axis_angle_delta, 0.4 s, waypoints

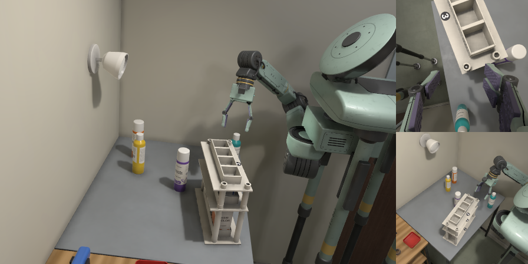R 464 -98 284, 9 40 -91, 98 -21 0, 74. Base. Camera 615 1084 800, -1 -90 -43, -99 -4 11

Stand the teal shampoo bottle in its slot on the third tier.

position: -4.9 -13.3 -5.2; rotation: 0.15 -0.07 -0.99 24.4
base: 0.0 0.0 0.0
